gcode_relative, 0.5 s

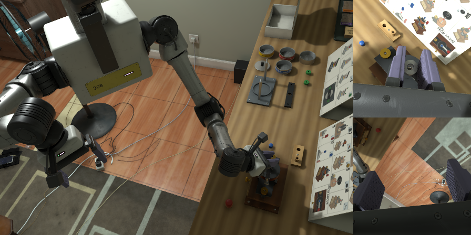R 521 -168 587, 18 19 -96, 4 -98 -18, 94. L 570 369 235, 10 87 -49, 99 -11 0, 21. Camera 981 -41 1202, -60 17 -78, 42 90 -14

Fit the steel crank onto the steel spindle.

T2 G91 G1 X-0.1 Y0.5 Z-17.2 A0.0 B0.0 C0.0 S0.1
